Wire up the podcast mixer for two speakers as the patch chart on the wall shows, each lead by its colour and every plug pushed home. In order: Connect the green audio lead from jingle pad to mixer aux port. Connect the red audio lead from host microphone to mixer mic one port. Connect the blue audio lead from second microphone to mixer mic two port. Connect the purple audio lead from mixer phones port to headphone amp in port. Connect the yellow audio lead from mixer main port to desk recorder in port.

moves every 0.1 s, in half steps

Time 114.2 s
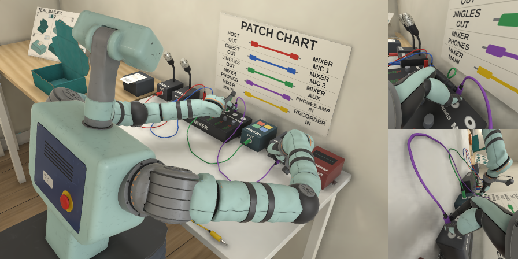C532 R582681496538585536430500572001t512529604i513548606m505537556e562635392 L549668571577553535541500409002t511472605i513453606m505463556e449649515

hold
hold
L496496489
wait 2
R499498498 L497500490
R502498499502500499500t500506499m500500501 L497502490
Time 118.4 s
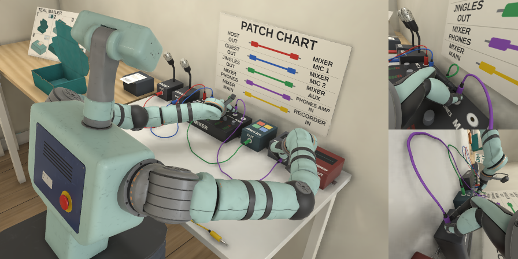C532 R585681499537585537430500572001t512529604i514547606m505538552e561636396 L549671571577553535541500409001t513471605i513454606m505462553e450652513

Rt503510497i502489496
Rt503514495i503486494m500499501 Lt502474489i505526487
R500498500t504522491i504478490 L499502487t504464480i508536477m500501501
R499498503t503520492i503480491 L498502485t505461477i509539473
R499498503t503521491i502479490 L499504487
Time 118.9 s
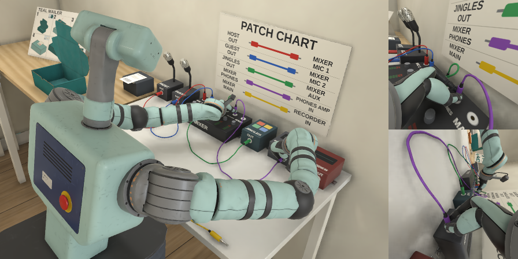C532 R585680499537585537430500572000t513530604i514547606m505537553e561636396 L548672571578553535541500409000t513470605i514454606m505463553e450652513

R501498502t503524489i504475488 Lm500500499
R505498502t504528487i506471485 L501506490i509539472
R508500502t504531484i506468481 L503510489
R507500505t504533481i507465477 L503512489
R508500507t504535478i509461473m500500499 L504514491
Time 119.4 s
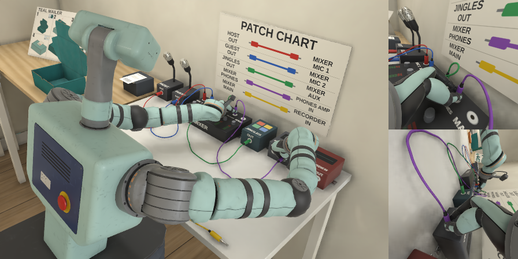C532 R587680500537585537430500572000t514531604i514548606m505537553e560636398 L549672571578552535541500409000t513470604i514454606m505463552e450652512

R507500508t504535479 L505514493
R504502507 L503512494
R503500505 L502512492
R502498503 L501512490
R504498503
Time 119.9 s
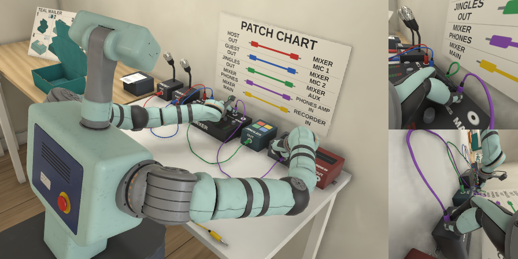C532 R587680501537585537430500571000t515531604i514548606m505537552e560636400 L549673571578553535541500409000t514471605i514454606m505463552e451652512

R504498500 L502512487
R505498497 L504510486
R506498499 L506508485
R506500499 L507508487
R505502502
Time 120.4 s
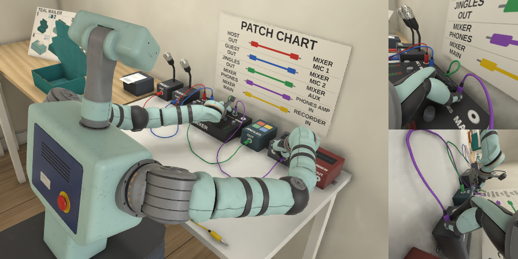C532 R587680500537585537430500571000t515532604i514548606m505537552e560636400 L549673571577552535541500409000t514471605i514454606m505463552e451652512

R504500503 L506510490
L504510491
hold
hold
R502498499 L501506490
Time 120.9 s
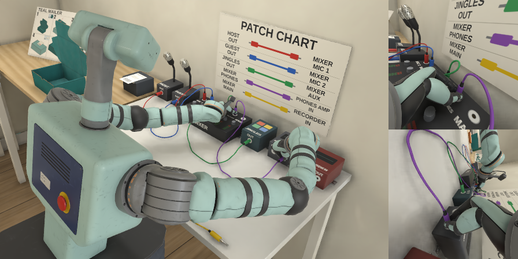C532 R587680501537585537430500571000t515532604i514548606m505537552e559636400 L549673571578552535541500409000t514471605i514454606m505463552e451652512

R496498497 L499502489498502501500
R495498496
hold
hold
hold
L500506488
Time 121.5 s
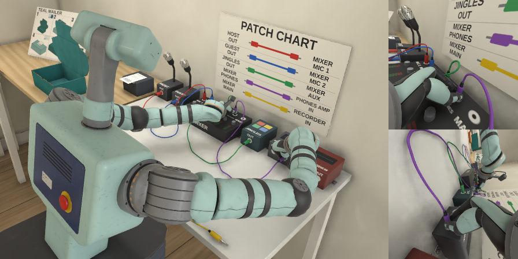C532 R587680500537585537430500571000t514532604i513548606m505537552e560636399 L548673571577553535541500409000t514471605i514454606m505463552e450652512

L501510490
hold
L503508489
L501508490
hold
L500510488
